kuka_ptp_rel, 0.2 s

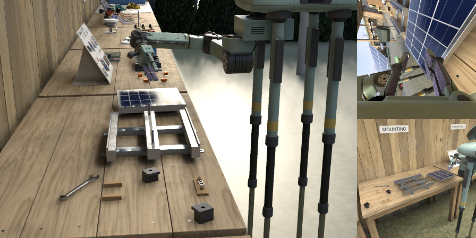R joints 87 91 -84 96 -27 101 -6, 571 -137 123, -27 83 -49, 25 -43 -87, 41. Torso joints 620. Base. Camera 646 2017 599, -8 -95 -31, -100 9 -1

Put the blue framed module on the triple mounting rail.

PTP_REL {A1 5.46, A2 -0.77, A3 -2.15, A4 -1.55, A5 1.32, A6 -1.47, A7 2.30}
SET_torso({t1 -3.1})
